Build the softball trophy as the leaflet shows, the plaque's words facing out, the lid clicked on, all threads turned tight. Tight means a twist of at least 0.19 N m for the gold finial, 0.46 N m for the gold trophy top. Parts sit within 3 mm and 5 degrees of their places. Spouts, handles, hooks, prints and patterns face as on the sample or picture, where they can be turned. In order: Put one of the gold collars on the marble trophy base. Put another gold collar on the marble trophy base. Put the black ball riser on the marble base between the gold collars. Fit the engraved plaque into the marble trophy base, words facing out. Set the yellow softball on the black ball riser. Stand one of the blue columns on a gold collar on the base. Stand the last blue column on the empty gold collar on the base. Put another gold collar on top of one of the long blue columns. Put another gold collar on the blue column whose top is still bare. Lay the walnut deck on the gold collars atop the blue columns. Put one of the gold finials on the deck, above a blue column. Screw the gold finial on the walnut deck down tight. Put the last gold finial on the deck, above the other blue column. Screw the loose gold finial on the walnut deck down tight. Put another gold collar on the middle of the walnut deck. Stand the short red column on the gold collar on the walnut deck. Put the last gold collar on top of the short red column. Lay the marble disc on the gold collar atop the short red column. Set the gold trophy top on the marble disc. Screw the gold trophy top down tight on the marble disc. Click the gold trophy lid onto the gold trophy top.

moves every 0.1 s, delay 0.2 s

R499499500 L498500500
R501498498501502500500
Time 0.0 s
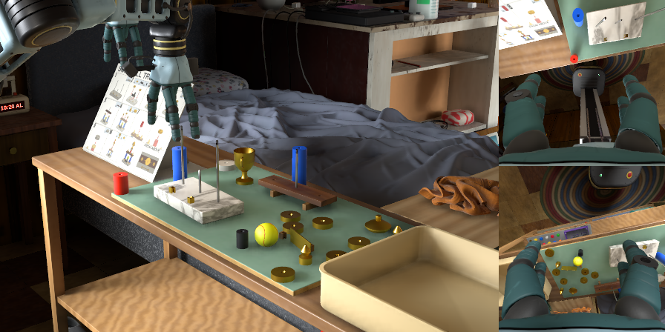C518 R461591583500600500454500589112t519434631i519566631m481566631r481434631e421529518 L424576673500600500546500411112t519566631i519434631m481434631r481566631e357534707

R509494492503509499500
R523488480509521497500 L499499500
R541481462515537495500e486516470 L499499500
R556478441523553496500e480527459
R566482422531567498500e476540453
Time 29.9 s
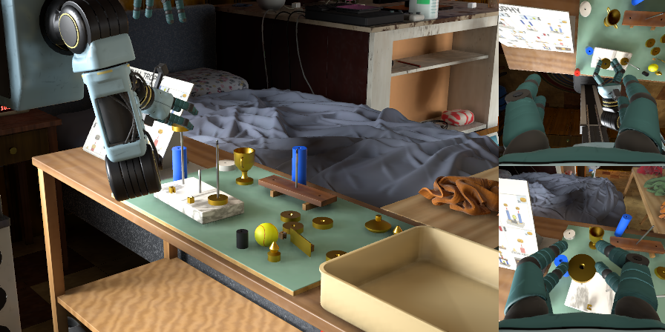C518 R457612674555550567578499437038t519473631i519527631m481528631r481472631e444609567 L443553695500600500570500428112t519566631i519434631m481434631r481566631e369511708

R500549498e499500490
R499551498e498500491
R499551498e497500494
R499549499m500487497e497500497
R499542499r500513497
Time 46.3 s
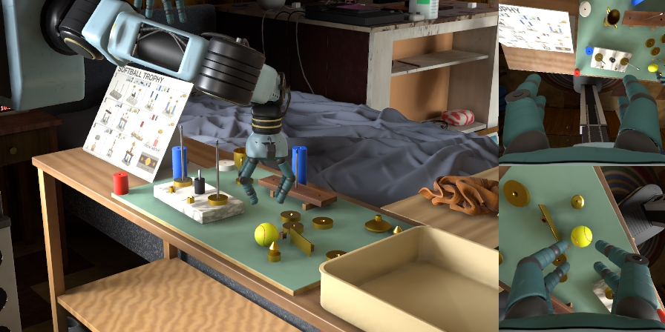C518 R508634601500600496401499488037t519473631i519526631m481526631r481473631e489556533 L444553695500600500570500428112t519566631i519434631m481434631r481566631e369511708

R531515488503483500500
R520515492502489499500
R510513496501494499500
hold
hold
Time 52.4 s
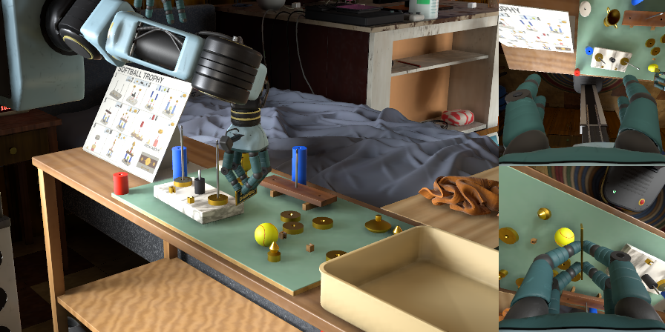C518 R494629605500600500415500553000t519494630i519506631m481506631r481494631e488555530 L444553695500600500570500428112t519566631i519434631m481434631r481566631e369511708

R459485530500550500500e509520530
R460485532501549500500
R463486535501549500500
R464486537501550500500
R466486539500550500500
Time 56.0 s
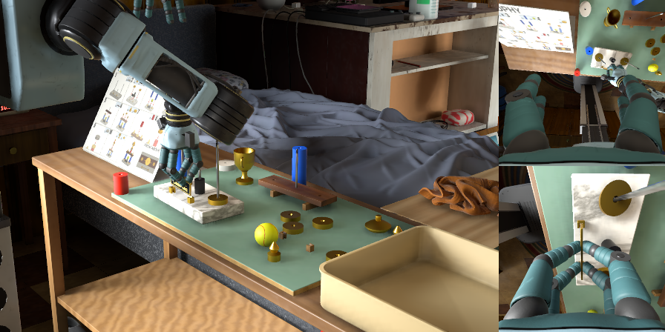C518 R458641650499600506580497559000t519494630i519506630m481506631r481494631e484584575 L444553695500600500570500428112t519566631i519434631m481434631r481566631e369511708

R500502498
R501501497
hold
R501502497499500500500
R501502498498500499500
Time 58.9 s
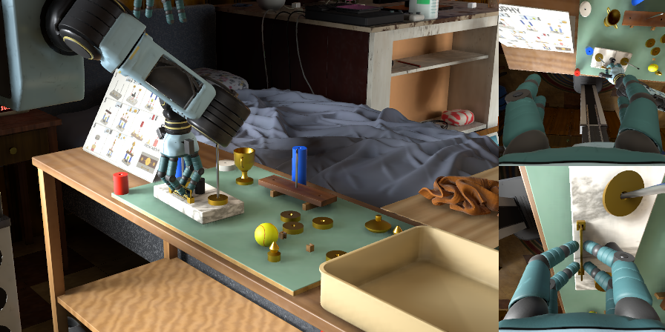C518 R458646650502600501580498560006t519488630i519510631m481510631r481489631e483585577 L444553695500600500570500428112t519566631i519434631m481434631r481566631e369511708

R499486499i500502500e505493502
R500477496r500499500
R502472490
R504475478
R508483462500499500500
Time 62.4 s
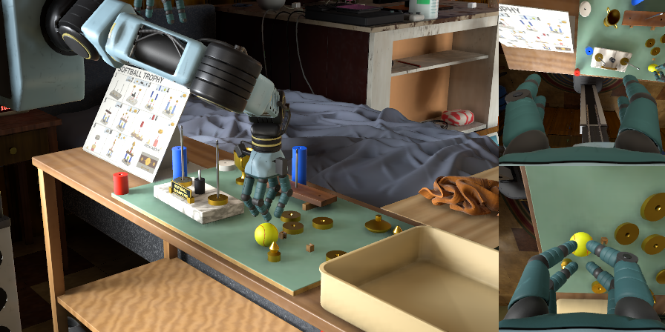C518 R506642600500600500574500567011t519486631i519514631m481514631r481486631e488558531 L444553695500600500570500428112t519566631i519434631m481434631r481566631e369511708

Rt500481500
hold
hold
hold
R499504500
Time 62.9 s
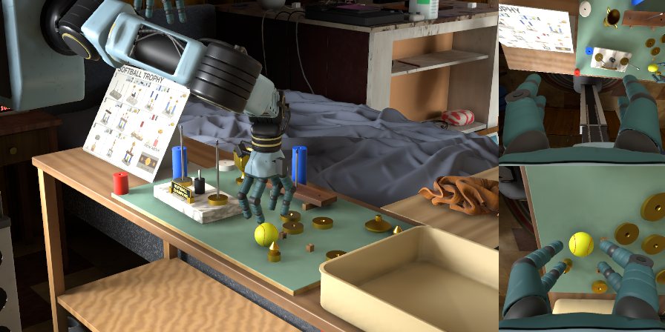C518 R506642600500600500574500567052t519466631i519533631m481534631r481467631e488558531 L444553695500600500570500428112t519566631i519434631m481434631r481566631e369511708

R499512499
R498521499
R498527499e502510509
R498527500
R499523500
R499516500
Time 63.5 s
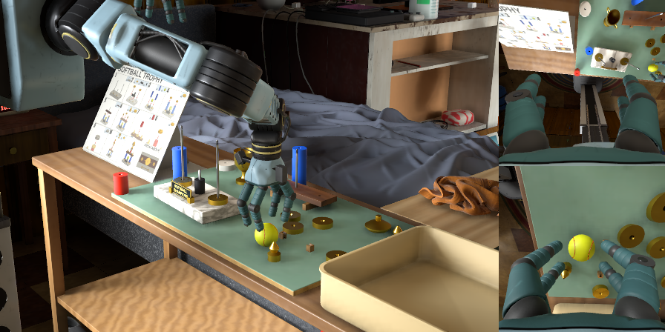C518 R506647600500600500574500567053t519465631i519535631m481535631r481465631e488560532 L444553695500600500570500428112t519566631i519434631m481434631r481566631e369511708

hold
R499504500
hold
hold
hold
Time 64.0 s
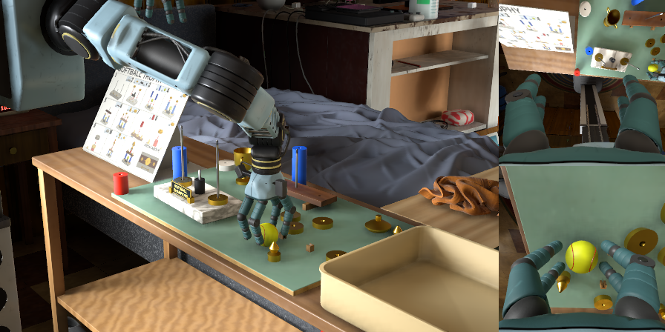C518 R506653600500600500574500567053t519465631i519535631m481535631r481465631e488562534 L444553695500600500570500428112t519566631i519434631m481434631r481566631e369511708

Rt500505500i500495500m500495500r500505500
hold
Rt500505500i500495500m500495500r500505500
Rt500505500i500495500m500495500r500505500
Rt500505500i500495500m500495500r500505500
Rt500505500i500495500m500494500r500505500
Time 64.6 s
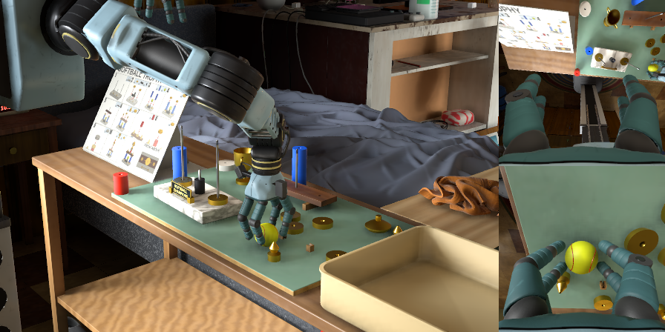C518 R506653600500600500574500567045t519470631i519531631m481531631r481469631e488563534 L444553695500600500570500428112t519566631i519434631m481434631r481566631e369511708

Rt500505500i500495500m500494500r500505500
Rt500505500i500495500m500494500r500505500
Rt500505500i500495500m500499500r500500499
Rt500503499i500496499m500494498r500505499
Rt500507497i500488496m500486495r500513496
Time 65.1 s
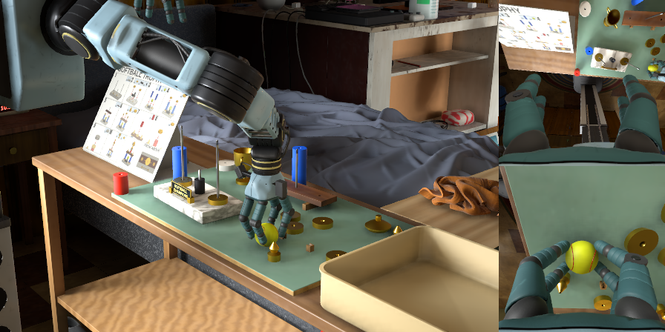C518 R506653600500600500574500567032t519477631i519525631m481525632r481474631e488563534 L444553695500600500570500428112t519566631i519434631m481434631r481566631e369511708

Rt500509497i500486496m500483495r500516496
R498498500m500485495
R498489500t500508498m500486496
R499478501
R500462505499501500500
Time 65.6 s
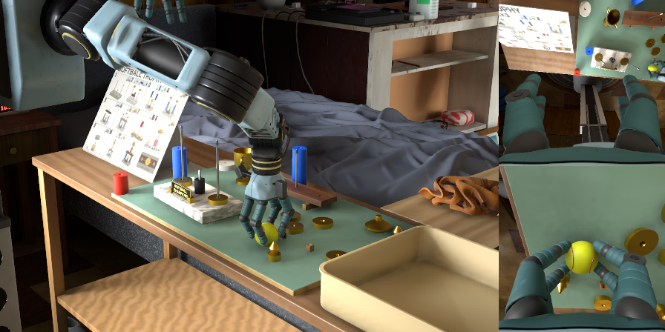C518 R506653600500600500574500567028t519478631i519523631m481523631r481476631e488563534 L444553695500600500570500428112t519566631i519434631m481434631r481566631e369511708

R500452512499502500500
R501451527499505500500t499509497i500486495m500484495r500516495
R502458544500508500500t499510497i500484495m500482494r500518494
R502467559500510500500t499511496i500482494m500480493r500520493
R503473568500512500500
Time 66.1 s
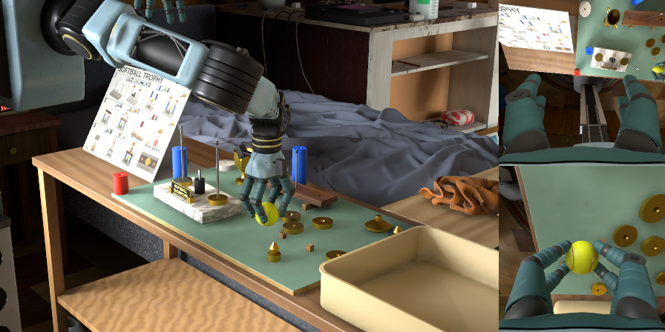C518 R506641603500600500575500566028t519479630i519523631m481523631r481476631e489559533 L444553695500600500570500428112t519566631i519434631m481434631r481566631e369511708

R499476573500514500500
R495477574500515500500e510516567
R487476572501516499500
R480474569501517499500
R469472564501519499500
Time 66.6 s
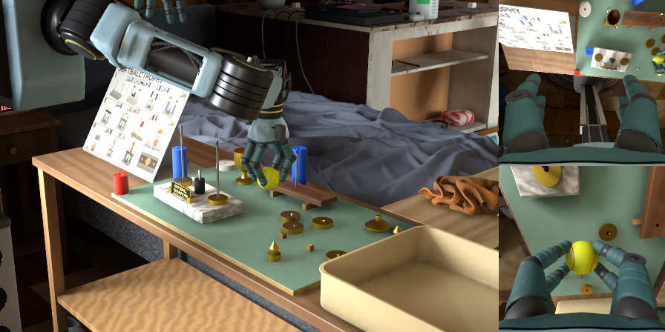C518 R507630627499600499585501553027t519479630i519522630m481523631r481476630e493567553 L444553695500600500570500428112t519566631i519434631m481434631r481566631e369511708

R459471557501520499500
R448470547500520499500
R439471536500520500500
R434475524501519500500
R433483514501517500500e491506524
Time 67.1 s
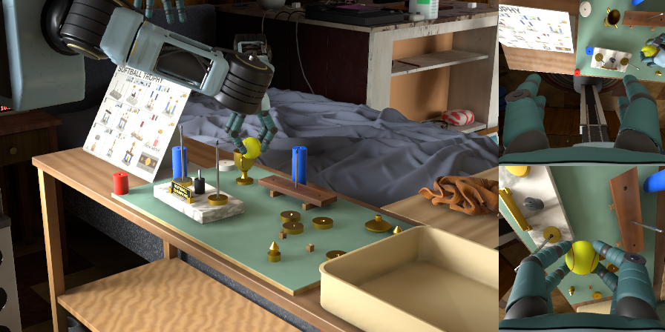C518 R496620651500600500595500531027t519479630i519522630m481523631r481476630e493569575 L444553695500600500570500428112t519566631i519434631m481434631r481566631e369511708

R441498507501514500500e491508518
R452515503500511500500
R467529502500508501500
R479536501500505501500
R489535500
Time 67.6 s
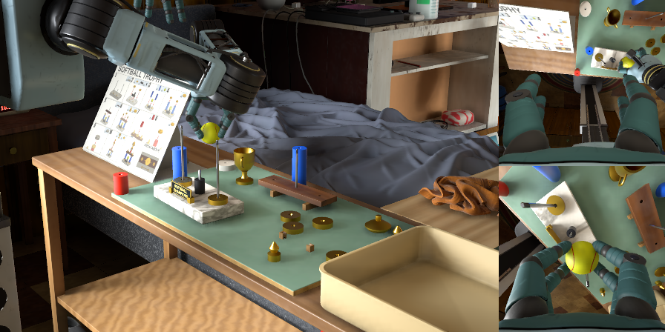C518 R473616658501600500599499510027t519479630i519522630m481523631r481476630e490572584 L443553695500600500570500428112t519566631i519434631m481434631r481566631e369511708

R495531499
R497521498
hold
hold
hold
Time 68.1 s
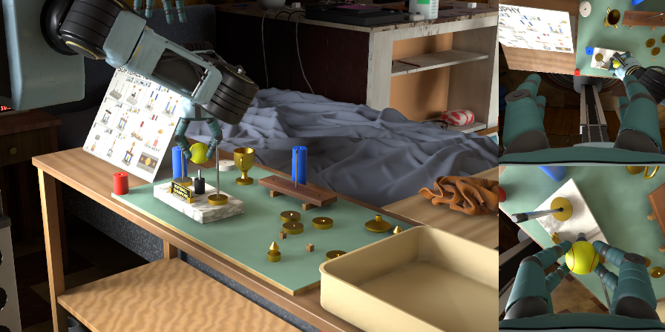C518 R468628658500600500600500506027t519479630i519522630m481523631r481476630e487577584 L444553695500600500570500428112t519566631i519434631m481434631r481566631e369511708

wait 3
R500499499
hold
hold
R500503498
R500507497
R500511497500501499500
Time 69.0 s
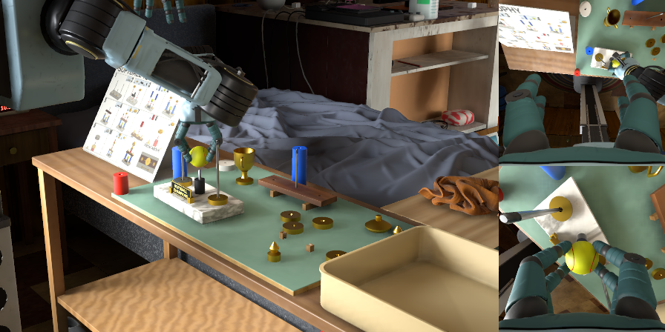C518 R468629658500600500600500506027t519479630i519522630m481523631r481476630e487577584 L444553695500600500570500428112t519566631i519434631m481434631r481566631e369511708

R500512498
R500513499
R499513499
R499513499
R499512499
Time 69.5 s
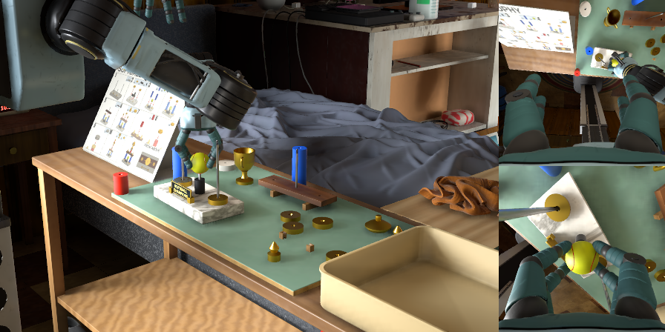C518 R468633658501600500600499505027t519479630i519522630m481523631r481476630e486579583 L444553695500600500570500428112t519566631i519434631m481434631r481566631e369511708

R500508499
hold
hold
hold
hold
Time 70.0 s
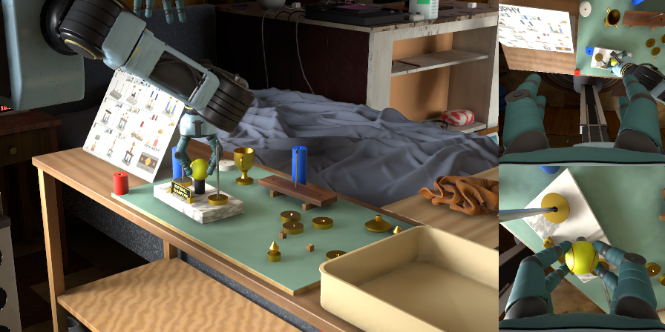C518 R468637658501600500600499505027t519479630i519522630m481523631r481476630e485580583 L444553695500600500570500428112t519566631i519434631m481434631r481566631e369511708

Rt500505499i500491497m500489497r500510497 L491499502
R499498499t500501500i500501500m500501500r500501500 L482499507
R499491499t500498500i500502500m500502500r500498500 L467499513
R499480499t500496500i500504500m500504500r500496500 L454499519
R499463500500499500500t500490500i500509500m500509500r500491500 L444500523
R499448501500498500500t500488500i500511500m500510500r500490500e509482507 L438500525
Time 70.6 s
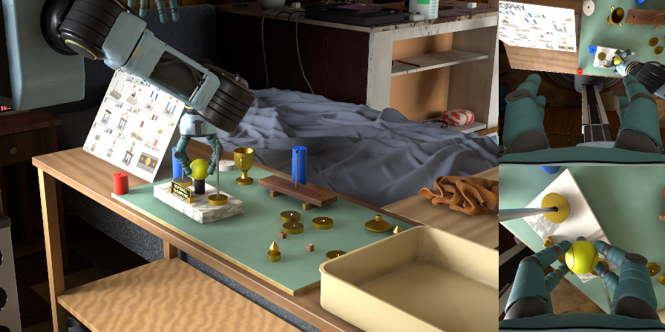C518 R468636658501600500600499505031t519477630i519524631m481525631r481474631e485580583 L438553698500600500570500428112t519566631i519434631m481434631r481566631e365511710

R496440507500494500500t500492500i500507500m500507500r500494500e508478515 L438500526
R493440514500488500500t500497500m500502500r500498500e505476523 L442499524
R488450525500480500500e499477534 L452500520
R484463535499472500500 L464500515
R480477545499464500500 L478500509
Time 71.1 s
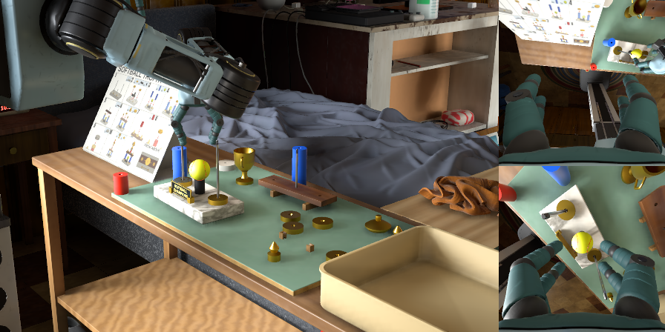C518 R467617660501600501599499512051t519466630i519534631m481534631r481466631e488574586 L416553707501600500570499428112t519566631i519434631m481434631r481566631e344516714

R477487551499458500500
R475493554500456500500
R475498553501456500500
R478509546501461500500 L499499498
R482522539501467500500
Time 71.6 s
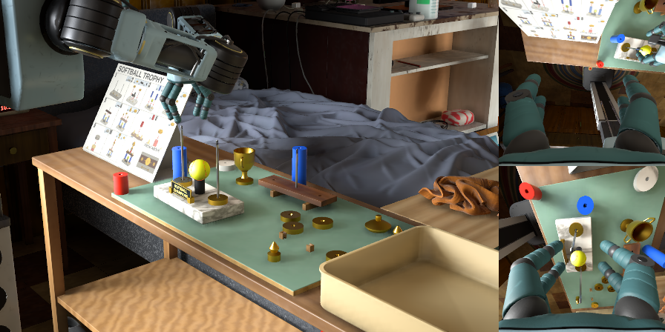C518 R459609678500600499582500557051t519466630i519534631m481534631r481466631e482566604 L409553711500600500570500428112t519566631i519434631m481434631r481566631e336519714

R487538527501476500500
R492547518501484500500
R496546509
R498538503
R499525500
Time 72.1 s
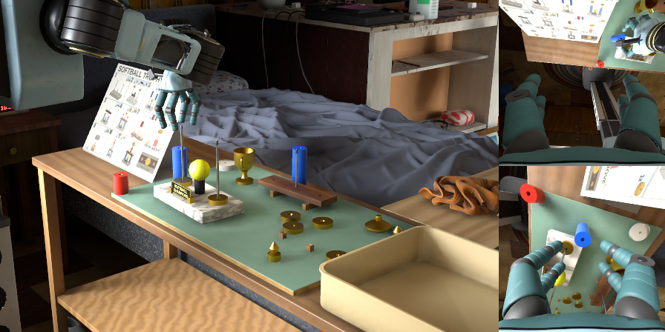C518 R453620691500600499556501583051t519466630i519534631m481534631r481466631e471565616 L409553710500600500570500428112t519566631i519434631m481434631r481566631e336519714

hold
hold
hold
hold
hold
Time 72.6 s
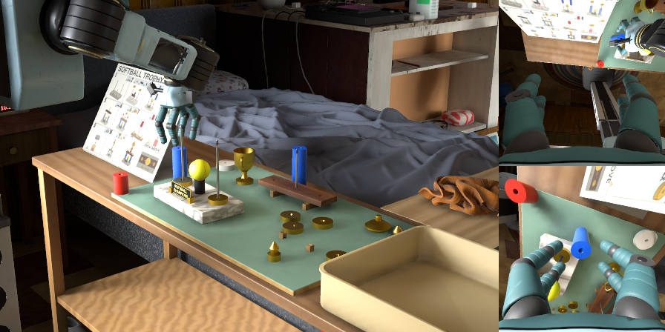C518 R453628692500600500554500584051t519466631i519534631m481534631r481466631e468568617 L409553710500600500570500428112t519566631i519434631m481434631r481566631e336519714

hold
hold
R500500498 L500499497
R501500497
L500498497
hold
R500499498
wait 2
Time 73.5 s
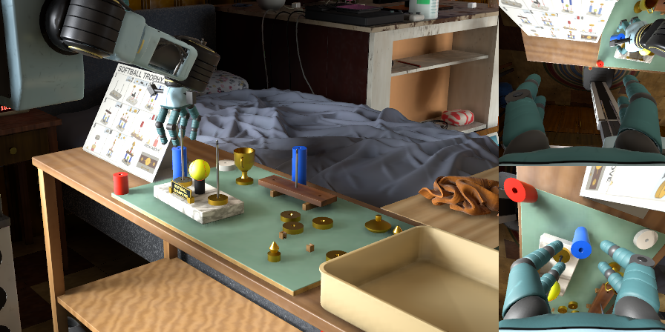C518 R453628692500600500554500584051t519466630i519534631m481534631r481466631e468569617 L409553710500600500570500428112t519566631i519434631m481434631r481566631e336519714

R500507498501499500500t500505500i500495500m500495500r500505500
R500514498
R500522498m500495500r500505500
R499524498t500501500i500498500r500502500 L500500498
R499522498t500505500i500492499m500491499r500509499
R499518498t500502500i500497500m500496499r500504500
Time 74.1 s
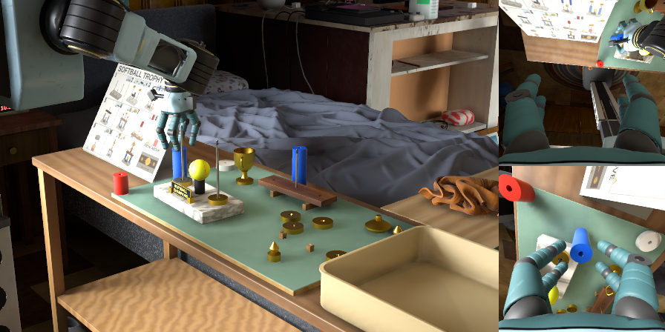C518 R453633692500600500554500584043t519471631i519529631m481529631r481470631e468570616 L409553710500600500570500428112t519566631i519434631m481434631r481566631e336519714

Rt500507499i500489498m500489497r500511498e497500502
Rt500499501i500502501m500503501r500498501
R500501499m500504501
hold
Rr500497500
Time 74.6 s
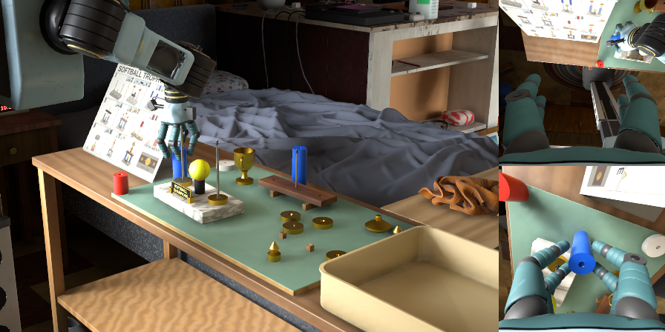C518 R453638692500600500554500584032t519475631i519523630m481523630r481477631e466572616 L409553710500600500570500428112t519566631i519434631m481434631r481566631e336519714

hold
Rt500506500i500495500m500495500r500506500
Rr500505500
Rt500506500i500495500m500495500r500505500
Rt500506500i500495500m500495500r500505500
Rt500506500i500495500m500495500r500505500
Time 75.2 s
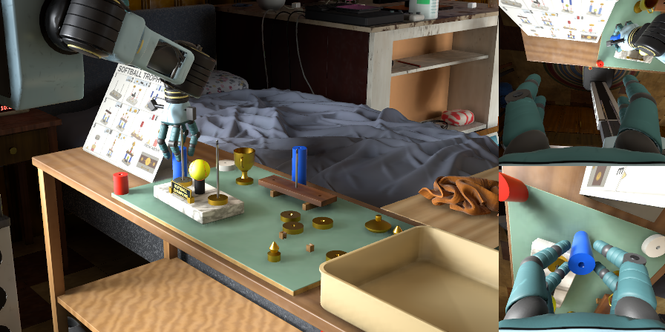C518 R453638692500600500554500584029t519478632i519523631m481523631r481477631e466572617 L409553710500600500570500428112t519566631i519434631m481434631r481566631e336519714

Rt500506500i500495500m500495500r500505500
Rt500506500i500495500m500495500r500505500
Rt500506500i500495500m500499500r500501500
Rt500506500i500495500
Rt500507499i500499499m500500499
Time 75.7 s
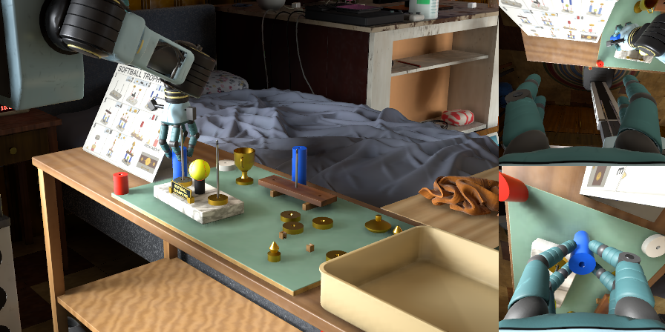C518 R453638692500600500554500584015t519486632i519517631m481518632r481482632e466572617 L409553710500600500570500428112t519566631i519434631m481434631r481566631e336519714

Rt499508499
Rt499506498i500493498m500493498r500506498
Rt499512494i500480492m500480493r500518493
Rt500519489i500470485m500469486r500528486
R500498498i500471485m500470485
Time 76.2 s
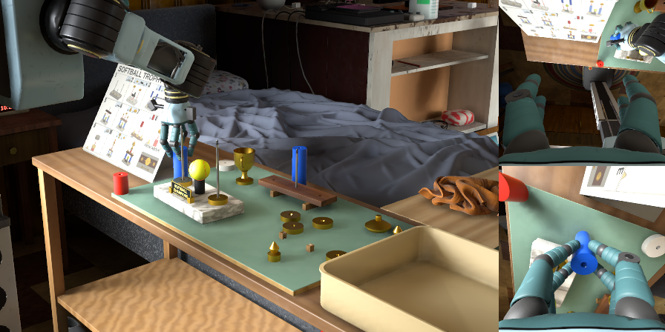C518 R453638692500600500554500584009t519491632i519516631m481520631r481484631e466572617 L409553710500600500570500428112t519566631i519434631m481434631r481566631e336519714

R500490498t499514492i500478489m500477489r500520490
R500479498t499513493
R501462498500499500500
R503448498500498500500
R508438495500495500500
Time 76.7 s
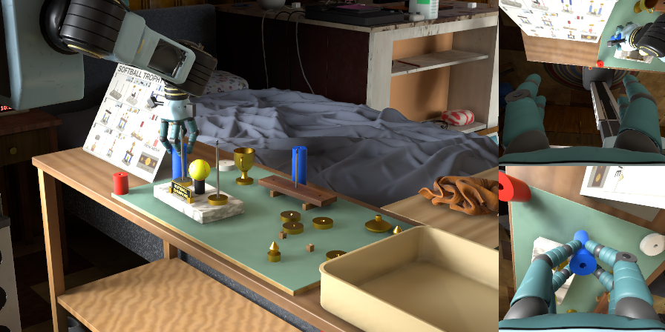C518 R453635692500600500553500584004t520493630i519512630m481517631r481486630e467571616 L409553710500600500570500428112t519566631i519434631m481434631r481566631e336519714

R513437492500491500500t499515492i500476488m500475488r500523489
R521444488500485500500t499517490i500473485m500472485r500526486
R527455485500480500500t499519489i500471483m500469483r500529484
R531465479499477500500
R532471473499475500500e527485478
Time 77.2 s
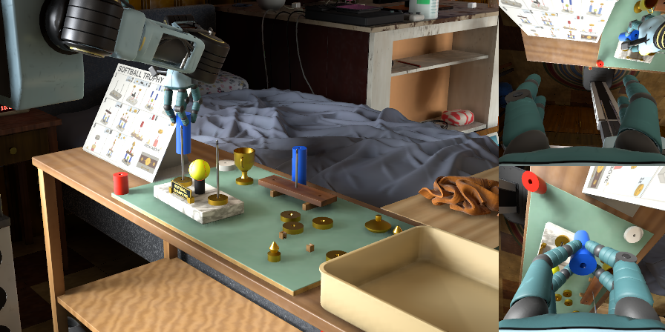C518 R457614690500600501545499590003t520493630i519512630m481517631r481486630e473564615 L409553710500600500570500428112t519566631i519434631m481434631r481566631e336519714

R531474466499475500500
R528475460499474500500
R525475454499474500500
R523476448500474500500
R521476442500475500500
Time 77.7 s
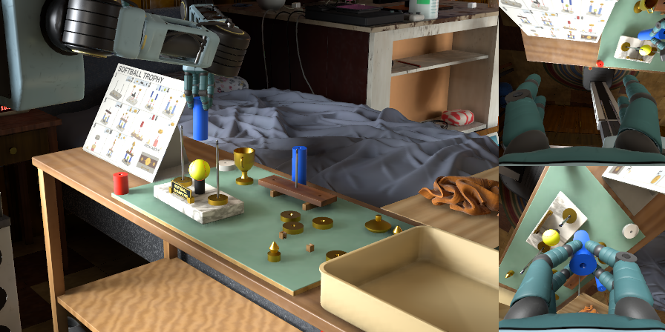C518 R469603679500600501514499599002t520493630i519512630m481516631r481486630e484559606 L409553710500600500570500428112t519566631i519434631m481434631r481566631e336519714

R520476437499475500500e527487444
R517477434499476500500e524482442
R514479435499477500500e520480441
R510483443499481500500e514485447 L499499498
R507487453499485501500e508491458
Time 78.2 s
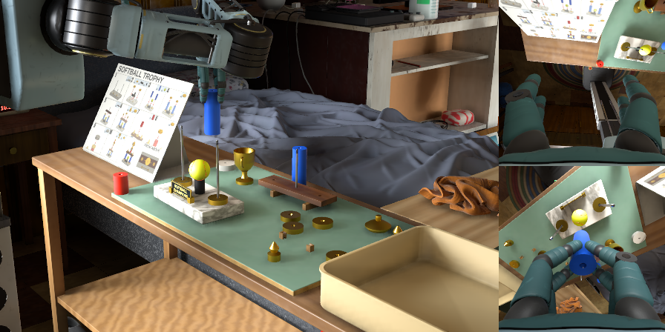C518 R477594658500600502481498598002t520493630i519512630m481516631r481486630e495555586 L409553710500600500570500428112t519566631i519434631m481434631r481566631e336519714

R505494468498490501500
R503501481
R501504490499497500500
hold
hold
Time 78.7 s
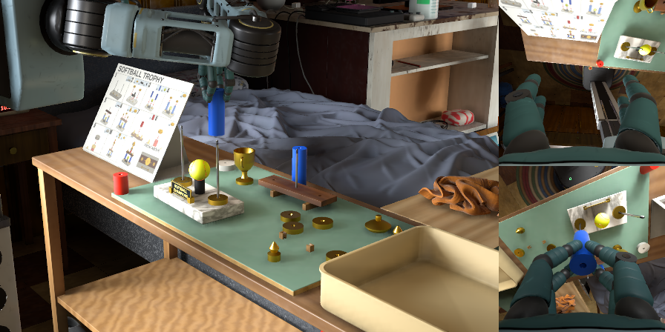C518 R479591643500600501465499594002t520493630i519512630m481516631r481486630e498552571 L409553710500600500570500428112t519566631i519434631m481434631r481566631e336519714

hold
Rt499513493i500478489m500477489r500521490
Rt499512494i500479490m500478490r500520491
hold
hold
R499500500
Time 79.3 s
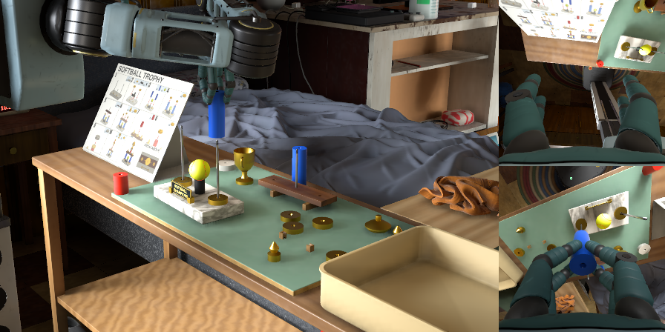C518 R479591642500600501464499593003t520493630i519512630m481517631r481486630e498552569 L409553710500600500570500428112t519566631i519434631m481434631r481566631e336519714

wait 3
R499503498501500499500
R498506496502500498500
R498509496
R498512497
R499517498
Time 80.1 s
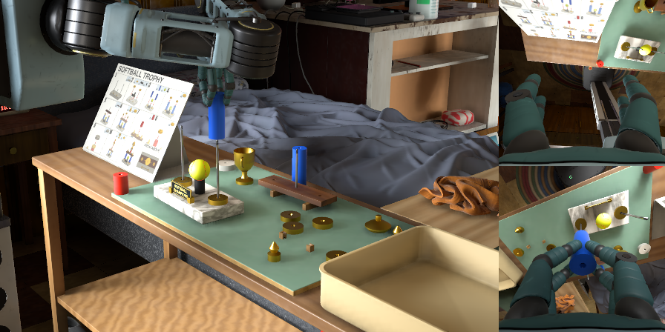C518 R479593642501600502464499593003t520493630i519512630m481516631r481486630e498552569 L409553710500600500570500428112t519566631i519434631m481434631r481566631e336519714

R500523499
R500532499
R500540499
R499546498
R499548499t499515492i500476487m500475487r500523488
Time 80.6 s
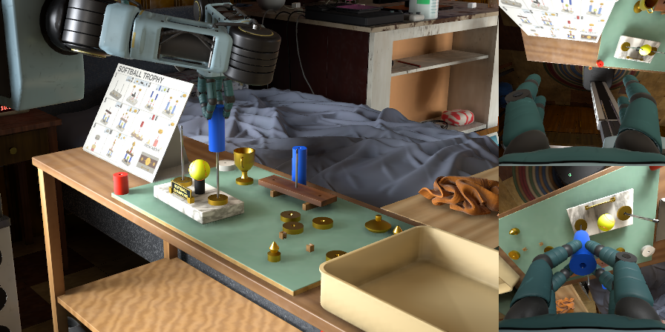C518 R479601642502600502464499593003t520493630i519512630m481517631r481486630e498555568 L409553710500600500570500428112t519566631i519434631m481434631r481566631e336519714

R499550499t499517491i500473485m500472485r500526486
R499548499t499519490i500471483m500469484r500529484
R499542499
R499534499t498513493i500479489m500477489r500521490
R499524499t498512494i500480490m500478490r500520491
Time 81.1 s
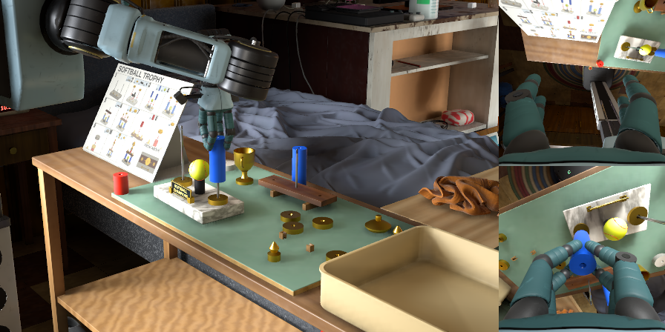C518 R479619642501600502464499593002t520493630i519512630m481516631r481486630e496562566 L409553710500600500570500428112t519566631i519434631m481434631r481566631e336519714

R499517499t498514493i500477488m500475488r500523489
R499510499t499513494i500479490m500478490r500521490
hold
hold
hold
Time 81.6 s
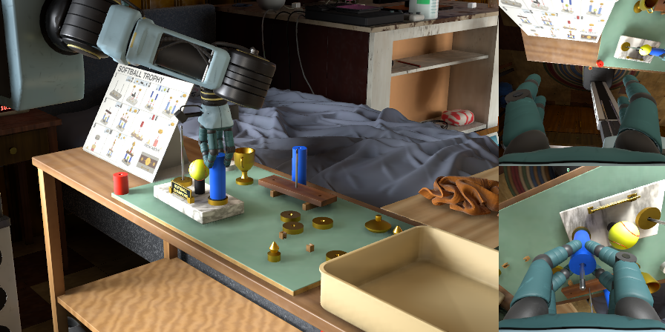C518 R479628642502600502464498593003t520493630i519512630m481516631r481485630e495566566 L409553710500600500570500428112t519566631i519434631m481434631r481566631e336519714

Ri500480490r500520491
Rt499505497i500488494m500485494r500513494
Rt499491500i500503499m500499498r500499499
Rt499482501i500514501m500509500r500489501
Rt499482501i500516501m500511500r500488501
R500500499t499484501i500516501m500512501r500488501
Rt499494500i500507500m500506500r500494500
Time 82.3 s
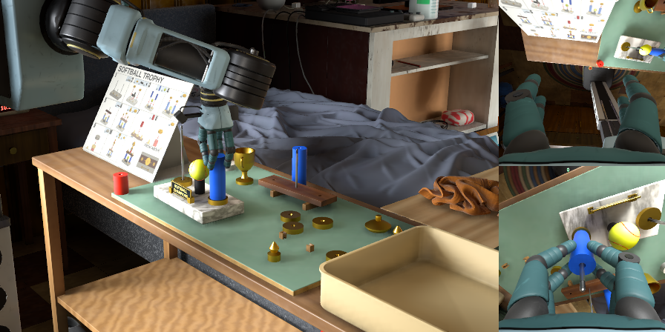C518 R479628642502600502464498593021t519481631i519518630m481520630r481480631e495566566 L409553710500600500570500428112t519566631i519434631m481434631r481566631e336519714

Rt500499500i500502500m500502500r500498500
R500498499t500502500i500499500r500501500
R499490499m500499500
R501480499
R509473500e505486500
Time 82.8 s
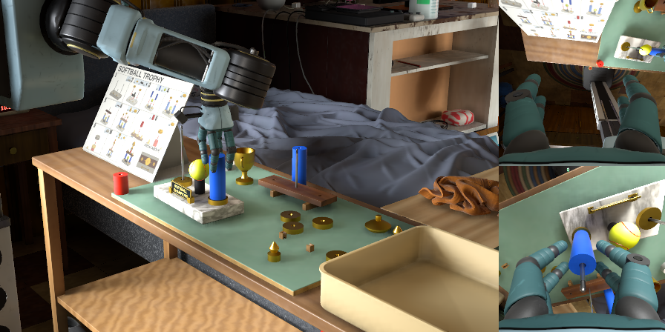C518 R479628642502600502464498593039t519472631i519528631m481528631r481472631e495566566 L409553710500600500570500428112t519566631i519434631m481434631r481566631e336519714

R520470501
R536471503
R546473504
R546478504
R538483503
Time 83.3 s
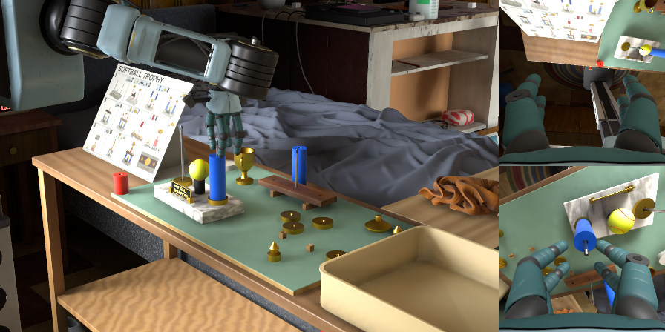C518 R486618643502600502464498593038t519473631i519527631m481527631r481473631e496561566 L409553710500600500570500428112t519566631i519434631m481434631r481566631e336519714

R524489501
R512494500
hold
hold
hold
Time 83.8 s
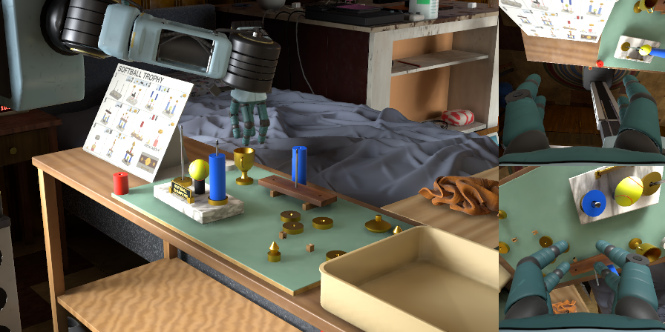C518 R497613644501600502464498593038t519473631i519527631m481527631r481473631e497558566 L409553710500600500570500428112t519566631i519434631m481434631r481566631e336519714

B500500501
B499496508
B496489522
B493480538
B491473553
B491467564
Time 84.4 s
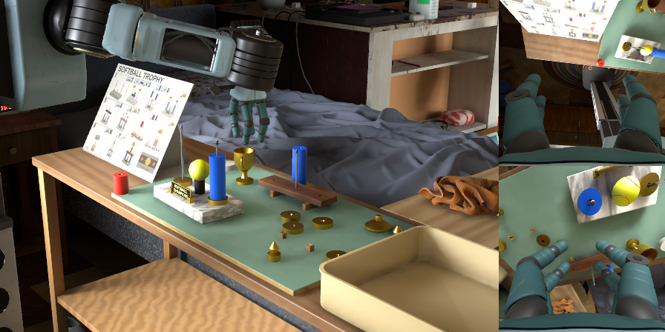C518 R497613647502600502460499592038t519473631i519527631m481527631r481473631e499558567 L405553709500600500572500431112t519566631i519434631m481434631r481566631e333519711

B490463571
B489462575
B489462575
B490464570
B491468562
